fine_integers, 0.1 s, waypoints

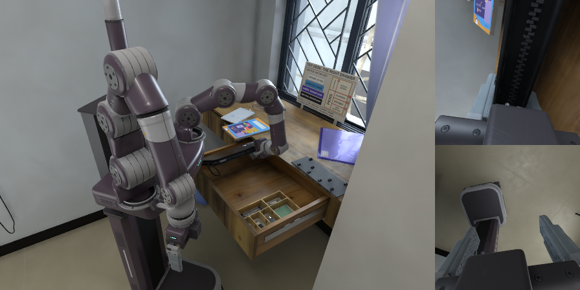R 256 -276 1065, 1 0 -100, 0 -100 0, 94. L 268 468 939, -68 52 -52, 40 -34 -85, 36. Base. Camera 496 -677 1696, -29 79 -54, 94 34 -1
25604,-27574,106526,31370,10,127,9400,26765,46776,93910,-19553,-9396,5576,3557,0,0,0

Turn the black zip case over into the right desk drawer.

25577,-27590,106522,31418,-1,-20,9400,26163,47147,89902,-19617,-9213,5022,2688,9,-89,-5
